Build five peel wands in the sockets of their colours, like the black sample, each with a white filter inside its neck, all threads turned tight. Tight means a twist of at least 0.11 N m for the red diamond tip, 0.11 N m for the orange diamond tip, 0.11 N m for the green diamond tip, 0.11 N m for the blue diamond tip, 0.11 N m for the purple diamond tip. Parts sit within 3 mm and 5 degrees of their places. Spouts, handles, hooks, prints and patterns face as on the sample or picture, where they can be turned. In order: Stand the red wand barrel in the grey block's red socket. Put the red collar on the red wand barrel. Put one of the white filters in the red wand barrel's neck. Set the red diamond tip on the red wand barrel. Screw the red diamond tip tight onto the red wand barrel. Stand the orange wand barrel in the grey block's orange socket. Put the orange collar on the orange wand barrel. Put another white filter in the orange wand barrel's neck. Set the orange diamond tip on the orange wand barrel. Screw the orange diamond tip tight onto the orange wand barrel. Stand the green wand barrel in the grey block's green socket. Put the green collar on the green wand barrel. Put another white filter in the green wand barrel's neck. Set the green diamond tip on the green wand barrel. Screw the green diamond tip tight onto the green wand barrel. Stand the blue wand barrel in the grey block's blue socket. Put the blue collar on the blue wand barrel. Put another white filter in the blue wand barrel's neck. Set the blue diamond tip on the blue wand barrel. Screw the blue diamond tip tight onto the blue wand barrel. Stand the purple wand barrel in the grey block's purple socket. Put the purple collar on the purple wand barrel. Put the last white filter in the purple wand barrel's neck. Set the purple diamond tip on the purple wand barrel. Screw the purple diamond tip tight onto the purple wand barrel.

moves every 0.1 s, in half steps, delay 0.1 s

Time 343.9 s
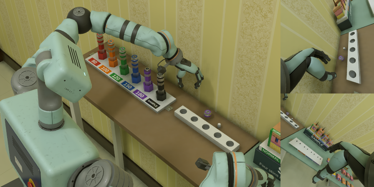C543 R552728407500600500583500556081t513490603i518589604m503590605e490726351 L533778558500600500400500505038t513486604i520436605m505435606e439720585

L574540436500520497500
L572544439501520498500
L564548446501518498500
L553552453500518497500
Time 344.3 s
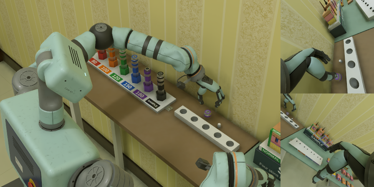C543 R552728407500600500583500556081t513490603i518589604m503590605e490726352 L550787544499600500402499520038t513486604i520436605m505435606e457730574

L534546468500516497500
L515538486500512497500
L504528498500508497500
L499516502501504498500
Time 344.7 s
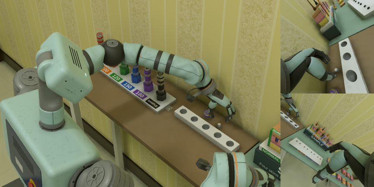C543 R552728407500600500583500556081t513490603i518589604m503590605e490726352 L557797538500600500405500530038t513486604i520436605m505435606e465740565

L497506500501502498500
hold
hold
hold
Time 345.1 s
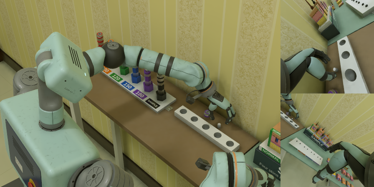C543 R552728407500600500583500556081t513490603i518589604m503590605e490726352 L557799538500600500405500532038t513486604i520436605m505435606e465742564

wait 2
L494496501
hold
L496496502
hold
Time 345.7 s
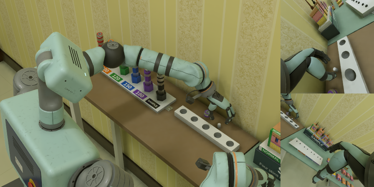C543 R552728407500600500583500556081t513490603i518589604m503590605e490726352 L557799538500600500405500532038t513486604i520436605m505435606e465742564

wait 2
L496508502t500494500i500505500m500506500
L495518504t500489500i500511500m500512500
L496524505t500488500i500512500m500513500
L496524502t500489500i500511500m500506499
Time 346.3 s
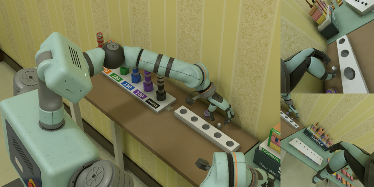C543 R552728407500600500583500556081t513490603i518589604m503590605e490726352 L557801539500600500405500532029t513482604i520440605m505440606e465744564

L497516500t500497500i500505500m500506499
L496510502t500498500i500503500
Lt500501500m500501500
Lt500496499i499503499m500501499
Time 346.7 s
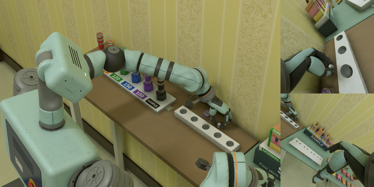C543 R552728407500600500583500556081t513490603i518589604m503590605e490726352 L557806539500600500405500532011t513473604i520450605m506449605e465747563

L497496500t500497500i500501500m500501500
Li499502500
Lt500497499i500503499m500502500
Lt500499499i499502499m500501500
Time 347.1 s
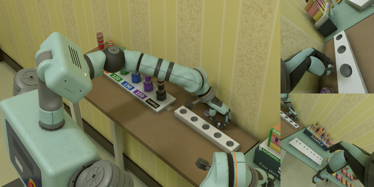C543 R552728407500600500583500556081t513490603i518589604m503590605e490726352 L557806539500600500405500532008t513471604i520451605m505451605e465747563

Lt500497499i500503499m500502500
hold
Lt501497500
hold
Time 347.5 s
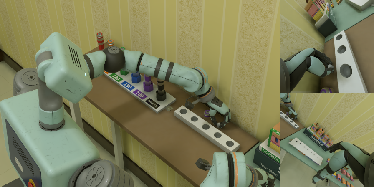C543 R552728407500600500583500556081t513490603i518589604m503590605e490726352 L557806539500600500405500532007t512471604i520452605m506452605e465747563

hold
L497490500t501496499
L497480500t500497499
L494468501499496502500e502474501
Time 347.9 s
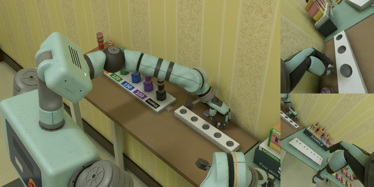C543 R552728407500600500583500556081t513490603i518589604m503590605e490726352 L557806539500600500405500532006t513471604i520452605m506452605e465747564

L492454504499492502500t500499500
L482436511500490500500
L467424523500488500500
L450426540500486500500t501499500i500501500
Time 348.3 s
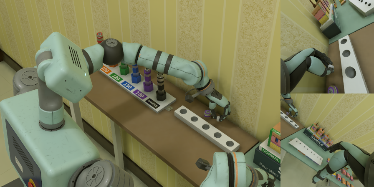C543 R552728407500600500583500556081t513490603i518589604m503590605e490726352 L555796540500600500404500527007t512472605i520452605m506452605e463739567

L436434552500486500500m500499500
L425444559500486500500
L423450562499486502500
L422458564499484502500e425460543
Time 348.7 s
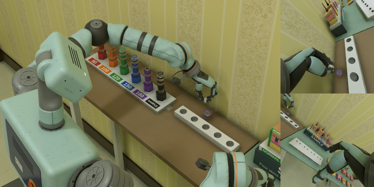C543 R552728407500600500583500556081t513490603i518589604m503590605e490726352 L543782551501600500401501516007t513472605i521452605m506452605e450727579

L419462564499484502500m500501500
L418466565500486503500
L418468565500486503500
L418472568500486500500
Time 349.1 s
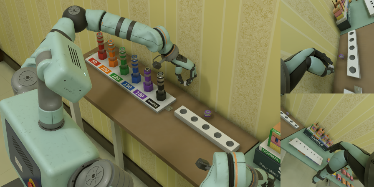C543 R552728407500600500583500556081t513490603i518589604m503590605e490726351 L526774565500600500400500505007t513472605i521452605m506452605e433719588

L416474567500486500500
L416478567499486502500
L416484567499486502500
L423496562500486503500
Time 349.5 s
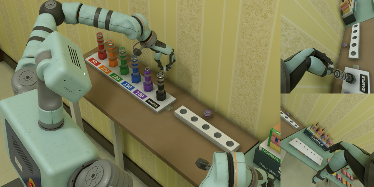C543 R552728407500600500583500556081t513490603i518589604m503590605e490726351 L511769577501600500400501495007t513472605i521452605m506452605e413717592

L436506552500486503500e441492498
L459518534502488501500e466500499
L479524517500490500500e482506501
L490522507500494500500
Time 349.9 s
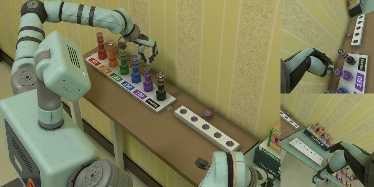C543 R552728407500600500583500556081t513490603i518589604m503590605e490726351 L495770590500600500401500484007t513472605i521452605m506452605e399716593

L496514502500496500500
hold
hold
hold
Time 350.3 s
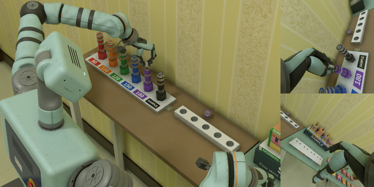C543 R552728408500600500583500556081t513490603i518589604m503590605e490726352 L494774591500600500402500480007t513472605i521452605m506452605e399717593

L498498499
L498500499
L499506502
L499514502
L500514500
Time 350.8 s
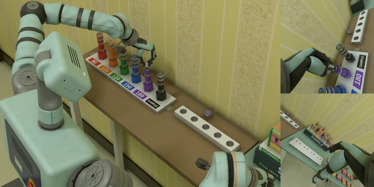C543 R552728407500600500583500556081t513490603i518589604m503590605e490726352 L495775591500600500402500480007t513472605i521452605m506452605e399717593

L500512500
L497508500
L497506500
L498502499
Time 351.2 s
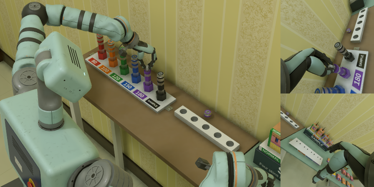C543 R552728408500600500583500556081t513490603i518589604m503590605e490726352 L495778592500600500402500480007t513472605i521452605m506452605e400719593

L498500499
hold
Lt500499500
hold
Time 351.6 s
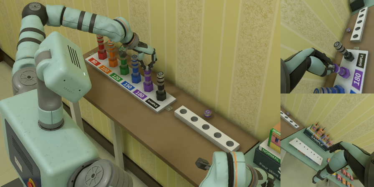C543 R552728407500600500583500556081t513490603i518589604m503590605e490726352 L495779592500600500402500480007t513472605i521452605m506452605e400719593

hold
L498498499
hold
hold
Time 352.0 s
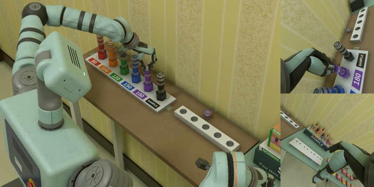C543 R552728407500600500583500556081t513490603i518589604m503590605e490726352 L495779592500600500402500480008t513473605i521452605m506452605e400719593

L498498499500498500500
L498498499500496500500t500499500i500501500
Lt500501500i500499500m500499500
Lt500502500i500498500m500498500
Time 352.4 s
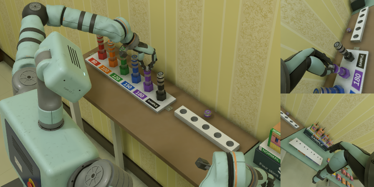C543 R552728407500600500583500556081t513490603i518589604m503590605e490726352 L495779591500600500402500479008t513473605i521452605m506452605e400719593

Lt500503500i500497500m500497500
Lt500503500i500497500m500497500
L498490499500502500500t500505500i500493500m500494500
L498482499500504500500t500509499i500489500m500489500
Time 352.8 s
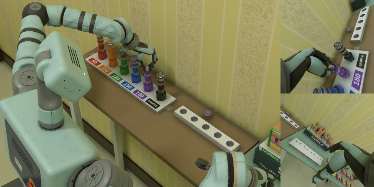C543 R552728407500600500583500556081t513490603i518589604m503590605e490726352 L495779591500600500402500479013t513475605i521450605m506449605e400719593

L500472497500508500500t500513499i500485500m500485500
L503464492500510500500t500516499i500483500m500483500
L515464474500514500500t500511500
L531470453500518500500
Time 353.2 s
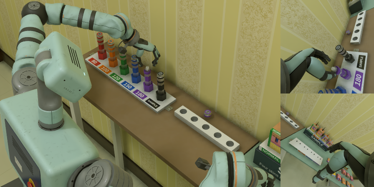C543 R552728407500600500583500556081t513490603i518589604m503590605e490726352 L496774591500600500401500484039t513487604i521435606m506435605e400717593

L547480435500520500500i499498500
L558492424500520500500
L565500418501520498500e579500492
L568506421501522498500e582502487
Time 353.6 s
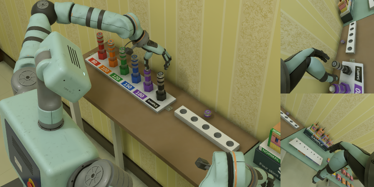C543 R552728407500600500583500556081t513490603i518589604m503590605e490726352 L505770577499600500400499498052t513493605i520428605m506428605e411717593

L570512425498522499500e586510483
L572518429498520499500
L576524437500520497500
L580532445500520497500
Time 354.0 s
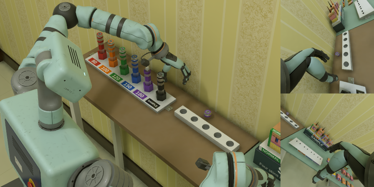C543 R552728407500600500583500556081t513490603i518589604m503590605e490726351 L521773561499600500401499515052t513493605i520428605m506428605e430718589

L581540459501520498500
L579550475501520498500
L568558494500520497500
L552562507500520497500
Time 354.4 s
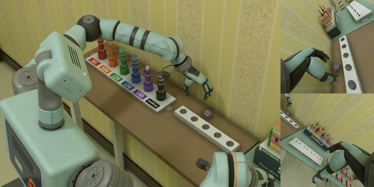C543 R552728407500600500583500556081t513490603i518589604m503590605e490726351 L539782551499600501405499530052t513493605i520428605m506428605e448728580

L533554513500516497500
L513542512501512498500
L503528510501508498500
L499516504
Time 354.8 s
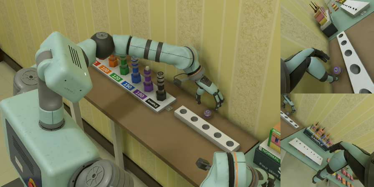C543 R552728407500600500583500556081t513490603i518589604m503590605e490726351 L548794552499600500409499542052t513493605i520428605m506428605e456741574

L497506500500502500500
L497500500
hold
hold
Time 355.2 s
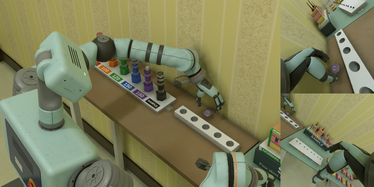C543 R552728407500600500583500556081t513490603i518589604m503590605e490726351 L548797553499600500410499544052t513493605i520428605m506428605e457743574

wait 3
L496496502
hold
hold
L496496499
